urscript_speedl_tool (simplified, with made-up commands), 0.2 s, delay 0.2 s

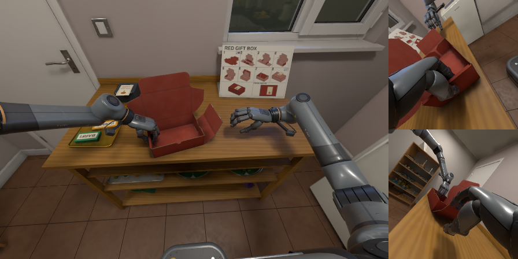R 194 463 445, -67 74 3, -74 -67 4, 52, tips 17 13 124, 27 81 125, 6 81 125, -16 81 121. L -193 506 407, 1 100 -1, -97 0 -24, 3, tips 17 -35 123, 24 -55 124, 6 -54 124, -13 -53 120. Base. Head -4 47. Camera 1405, 0 73 68, 100 0 0

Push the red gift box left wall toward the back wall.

right: speedl(in_tool([0.000, 0.000, 0.000, 0.00, 0.00, 0.00]), a=5)
right: rq_move(116)
right: set_thumb([0.000, 0.000, 0.000])
right: set_index([0.000, 0.000, 0.000])
right: set_middle([0.000, 0.000, 0.000])
right: set_ring([0.000, 0.000, 0.000])
left: speedl(in_tool([-0.050, 0.002, -0.002, 0.02, -0.03, 0.35]), a=5)
left: rq_move(255)
left: set_thumb([0.000, 0.000, 0.000])
left: set_index([0.000, 0.000, 0.000])
left: set_middle([0.000, 0.000, 0.000])
left: set_ring([0.000, 0.000, 0.000])
set_base([0.000, 0.000, 0.00])
set_head([0.00, 0.00])
